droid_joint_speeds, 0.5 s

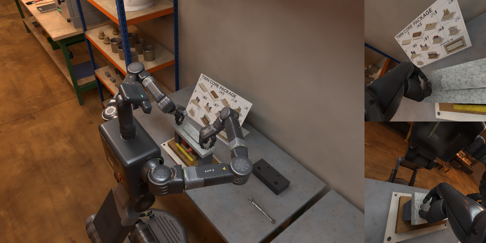R joints 89 28 -82 90 125 -97 -88, 373 -72 1056, 0 0 -100, -90 43 0, 10, tips 15 29 124, 15 64 125, 6 43 75, -10 40 66, -22 39 59. L joints 103 44 -96 138 64 -102 115, 364 163 1056, 0 0 -100, -91 -40 0, 9, tips 16 -30 124, 15 -65 125, 6 -43 74, -10 -40 66, -21 -39 59. Torso joints 341. Base. Camera -285 -828 2185, 40 60 -69, 83 -56 0

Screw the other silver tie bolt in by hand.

[-0.01, 0.04, 0.01, 0.03, 0.00, 0.07, 0.09, 0.97, 0.000, 0.008, 0.001, 0.002, -0.012, 0.000, 0.000, 0.000, 0.000, 0.000, 0.000, 0.000, 0.000, 0.000, 0.000, 0.00, 0.05, 0.00, 0.02, -0.04, 0.08, -0.13, 1.00, -0.001, -0.018, 0.000, 0.001, 0.010, 0.000, 0.000, 0.000, 0.000, 0.000, 0.000, 0.000, 0.000, 0.000, 0.000, 0.000, 0.000, 0.000, 0.000]
